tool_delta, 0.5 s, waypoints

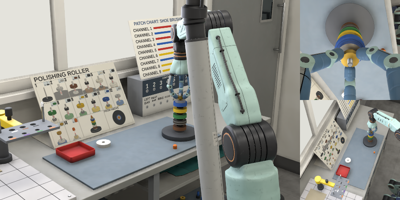R 125 474 1611, 1 100 0, -14 0 -99, 22, tips 0 -19 146, 17 9 146, -17 10 146. Base. Camera 1457, 0 29 96, 100 0 0

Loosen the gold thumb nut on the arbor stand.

R499500499500500563509t500496500i504502500m497502500 B500500500
